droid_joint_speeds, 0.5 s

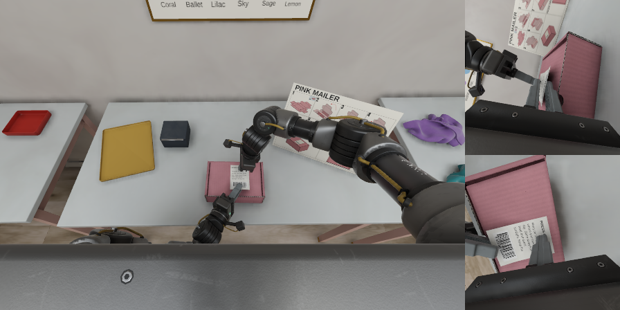R joints 57 10 -87 68 -64 -21 50, 501 -36 93, 1 20 -98, 100 -2 0, 0. L joints 17 13 -101 75 60 -8 -51, 409 -25 97, 84 -52 -15, -17 0 -99, 12. Torso joints 930. Base. Head 0 59. Camera 117 0 830, 52 0 -86, 0 -100 0

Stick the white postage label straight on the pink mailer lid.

[0.00, 0.00, 0.00, 0.00, 0.00, 0.00, 0.00, 1.00, -0.10, 0.03, -0.04, 0.14, 0.11, 0.01, -0.15, 0.89, 0.000, 0.000, 0.000, 0.000, 0.00, 0.00]
